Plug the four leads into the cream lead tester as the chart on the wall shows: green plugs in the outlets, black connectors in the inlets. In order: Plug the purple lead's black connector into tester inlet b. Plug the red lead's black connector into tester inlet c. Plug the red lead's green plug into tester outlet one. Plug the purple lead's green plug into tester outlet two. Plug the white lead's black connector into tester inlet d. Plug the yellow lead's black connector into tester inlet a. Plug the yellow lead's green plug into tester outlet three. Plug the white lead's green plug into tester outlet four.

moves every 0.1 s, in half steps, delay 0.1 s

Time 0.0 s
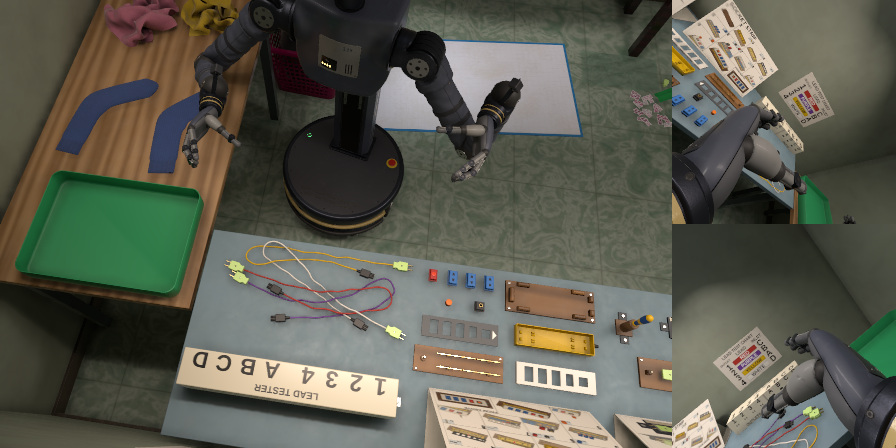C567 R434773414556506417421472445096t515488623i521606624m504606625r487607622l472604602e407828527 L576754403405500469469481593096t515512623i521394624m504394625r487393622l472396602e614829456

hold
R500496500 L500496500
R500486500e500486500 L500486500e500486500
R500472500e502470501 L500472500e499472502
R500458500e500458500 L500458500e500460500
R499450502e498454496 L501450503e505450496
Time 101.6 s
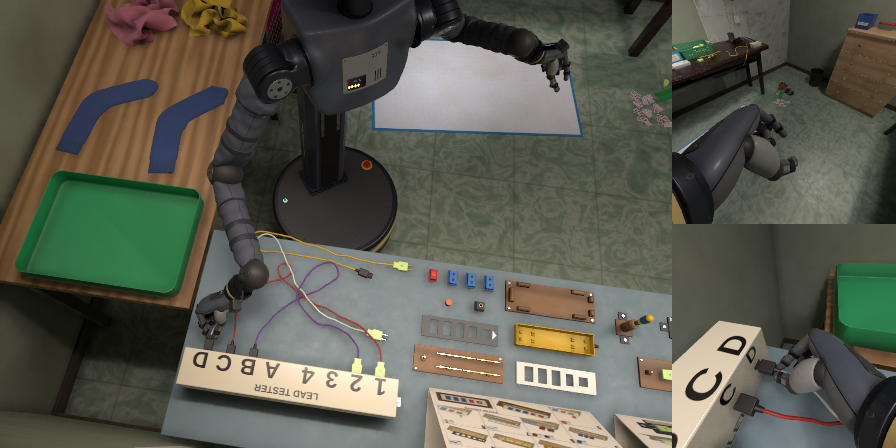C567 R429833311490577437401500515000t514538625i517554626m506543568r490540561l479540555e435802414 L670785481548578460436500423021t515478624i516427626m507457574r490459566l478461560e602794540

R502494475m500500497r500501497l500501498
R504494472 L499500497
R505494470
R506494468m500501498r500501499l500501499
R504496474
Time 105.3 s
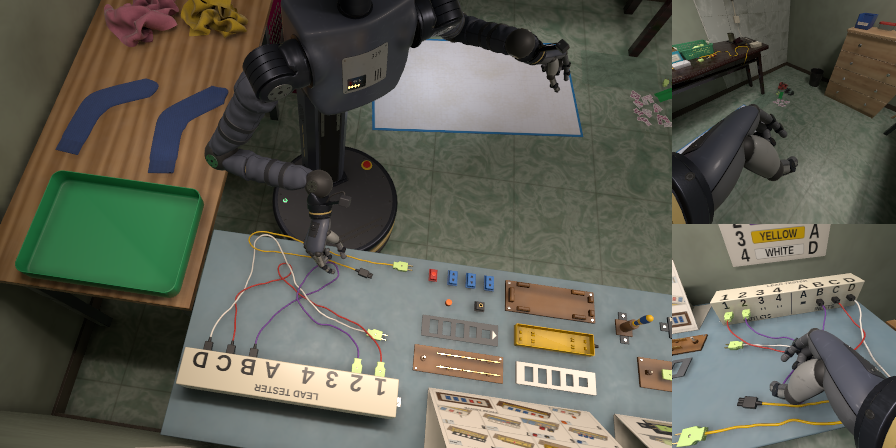C567 R514822358553577465445499416022t515521624i515572626m507544574r490540566l479539560e431805431 L670785481548578460436500423021t515478624i516427626m507457574r490459566l478461560e601793540

R554514530498478499500e513506494
R533510519500486500500
R515504510
hold
R500500500
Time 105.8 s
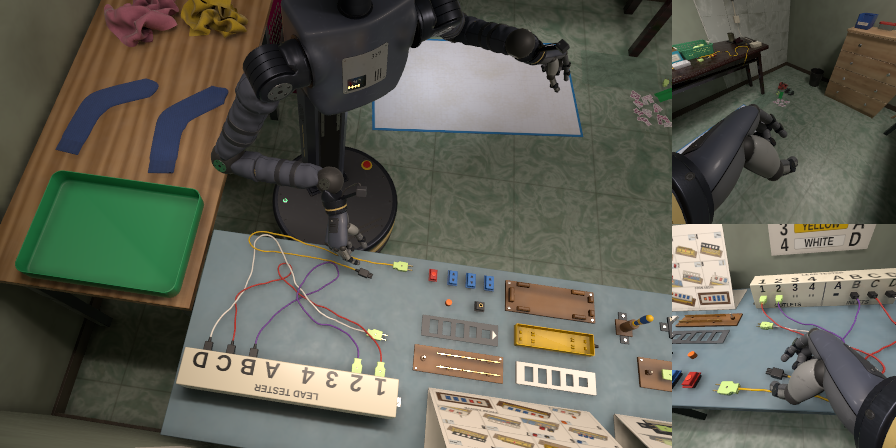C567 R527825365559577475461500408022t515521624i515572626m507544574r490540566l479539560e435807429 L670785481548578460436500423021t515478624i516427626m507457574r490459566l478461560e602794540

hold
hold
R501508491t500503499i500497499
R504518483t500510498i501489498m500500498r500500498l500500498
R506530475t500503500i500496500m499500500r500500499l500500499
R509540470t501509498i501491498m500500498r500500498l500500498
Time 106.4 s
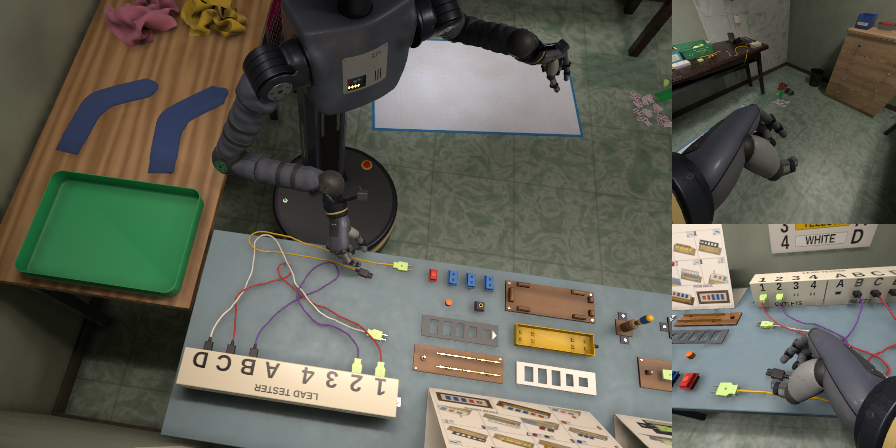C567 R528828363559577475461500408014t515526623i516566624m507544573r490540565l479539559e435807429 L670785481548578460436500423021t515478624i516427626m507457574r490459566l478461560e602794540

R510546473t500497501i499504501m500500501r500500501l500500501
R506548480
R502544489498500499500i499506501e501500498
R500538496e499500502
R501526498
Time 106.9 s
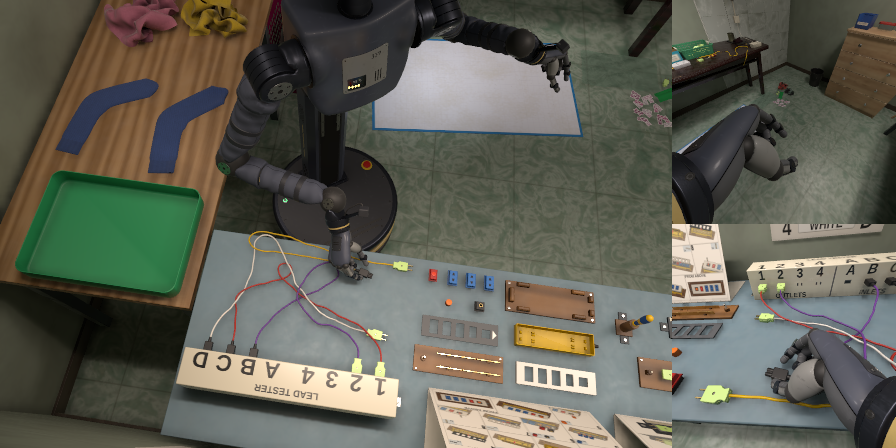C567 R530840358559576475461500408017t515525624i515569625m506544574r490540566l479539559e438808428 L670785481548578460436500423021t515478624i516427626m507457574r490459566l478461560e602794540

R500516500
R500508500
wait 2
Rt500504500i500497500
Rt500505500i500496500
Ri500496500
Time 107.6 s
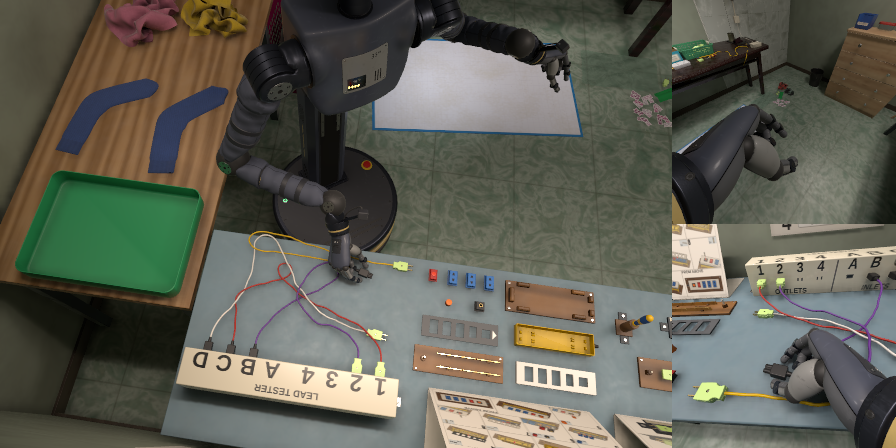C567 R530843357559576475461500408017t516525624i515569625m506544574r490540566l479539560e438808429 L670785481548578460436500423021t515478624i516427626m507457574r490459566l478461560e602794540

Rt499504500i500496500
Rt499504500i500496500
Ri500496500
Rt499500500i500499500
Rt500506498i501494498m500500499r500500499l500500499
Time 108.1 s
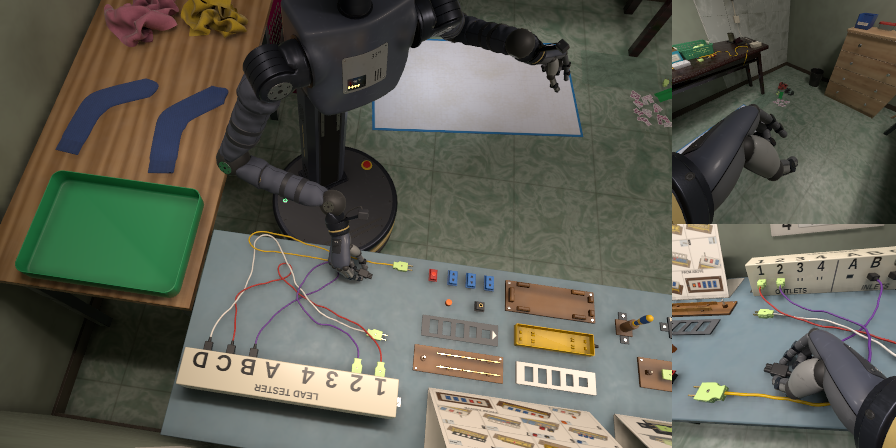C567 R530843357559576475461500408009t515530625i515564626m506544574r490540566l479539560e438808429 L670785481548578460436500423021t515478624i516427626m507457574r490459566l478461560e602794540

Rt501513496i502487496m500500497r500500497l501500497
Rt502518494i503483494
Rt501514496i502487496m500500497r500500497l501501497
Rt501508498i501492498m500500497r500500497l501501497
Rm500500497
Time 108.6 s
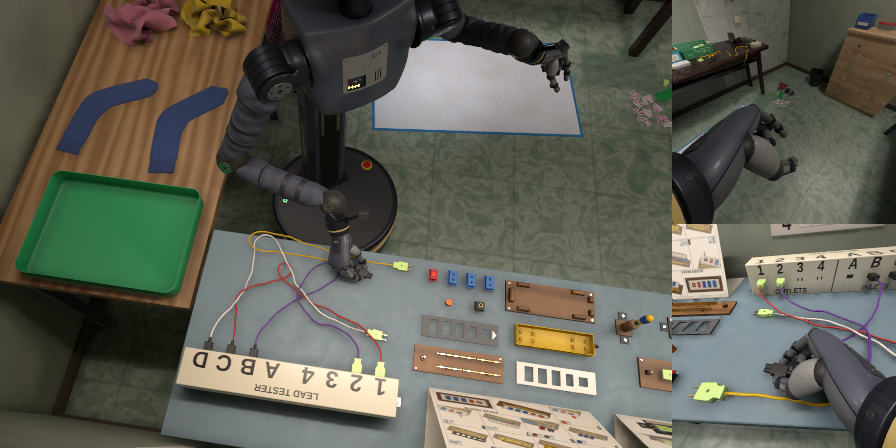C567 R530843357559576475461500408007t515532624i516562625m507544571r490540563l479540556e438808429 L670785481548578460436500423021t515478624i516427626m507457574r490459566l478461560e602794540

Rm500500497r500500497l500500498
Rm500500497r500501497l500500498
R500496500
R499484502m500500497r500501498l500501498
R498470499499500497500
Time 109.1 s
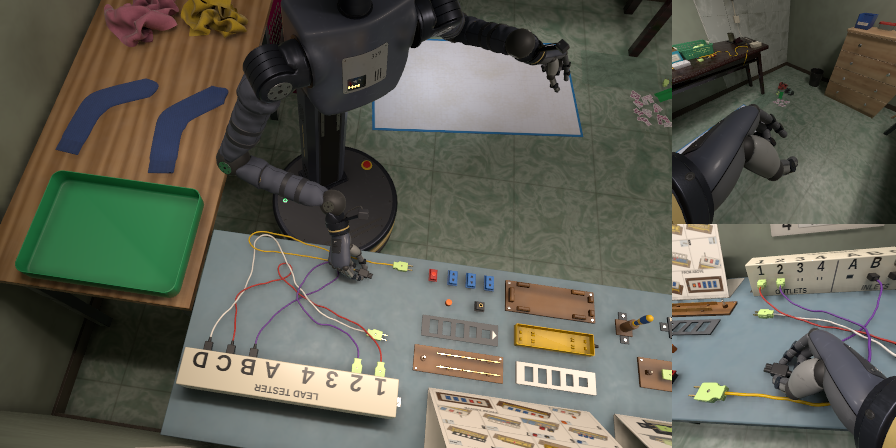C567 R530842358559576475461500408007t515531624i516563625m507544566r490541558l479540553e438808429 L670785481548578460436500423021t515478624i516427626m507457574r490459566l478461560e602794540

R493452496496504491500
R488438492491506480500m500501498r500501499l500501499
R481442488488510474500e478492519
R477454481487516473500e486496526
R473470468490524479500r499501499e507506526
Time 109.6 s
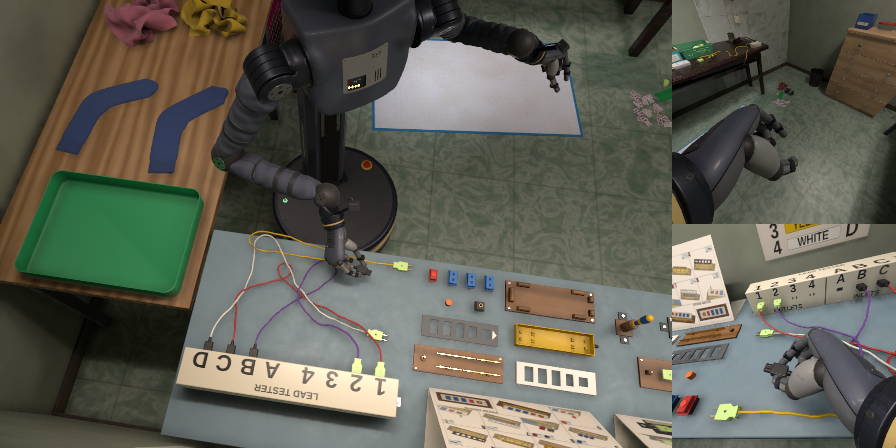C567 R527829355568565466456500410008t515531624i516563625m507545563r490542557l478542551e435807431 L670785481548578460436500423021t515478624i516427626m507457574r490459566l478461560e602794540

R470482457492530486500e527514522
R468492449497534493500e540518511
R469498445498536499500e549520501
R469500445500536500500t501509498i501491497e552520493
R468500446500536500500e554518489
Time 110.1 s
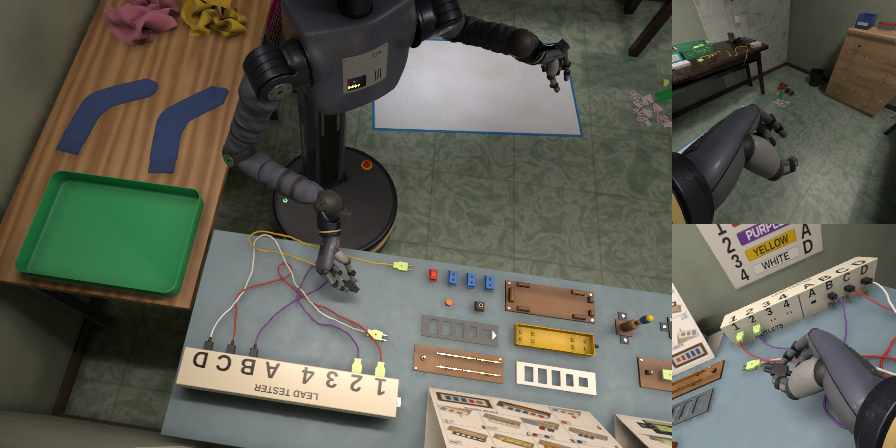C567 R518825342560557444432500427008t515531624i516563625m507545563r490542556l478542551e441810435 L670785481548578460436500423021t515478624i516427626m507457574r490459566l478461560e601793540

R466500450500536500500t501508498i501492498e554514487
R465502451502536501500e551510483
R461502454502536501500e549508479
R457502456504536500500e547506478
R452504460504536500500e541504476
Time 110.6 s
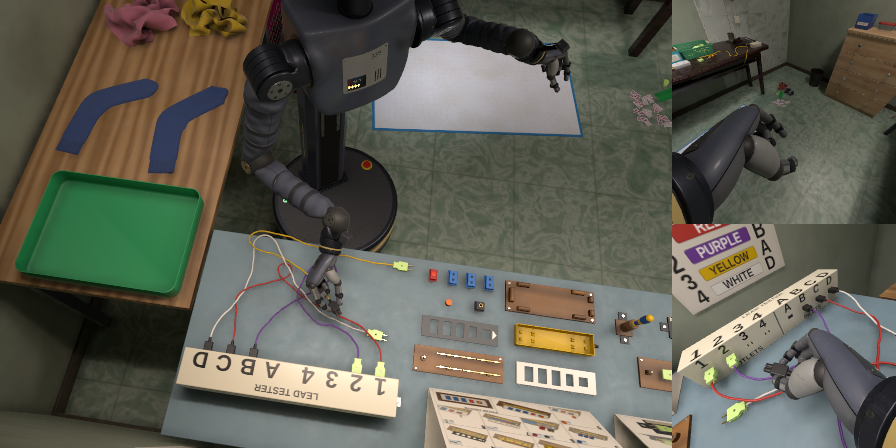C567 R507825328539558428412501453008t515531624i516563625m507545563r490542556l478542551e454814431 L670785481548578460436500423021t515478624i516427626m507457574r490459566l478461560e601793540

R450504463504536500500e525498464
R447506468506536502500e512492455
R442506468508536503500t501509497i501491497e514492459
R440506471508536503500t501508498e523494467
R439506473509536501500e524494470
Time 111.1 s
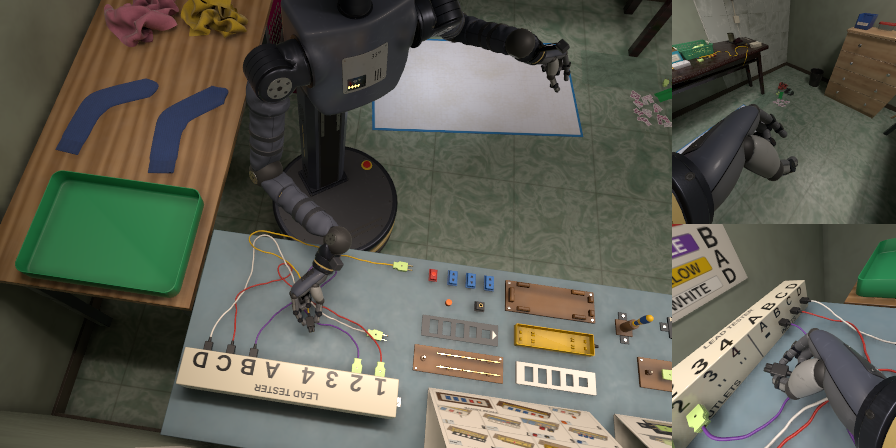C567 R492827319513562423401502484008t516531624i515563625m507545563r490542556l478542551e461813422 L670785481548578460436500423021t515478624i516427626m507457574r490459566l478461560e601793540

R438506475509536501500i501492498
R441508474509534501500
R449514472513528501500
R461518468519520500500
R479516463520510498500
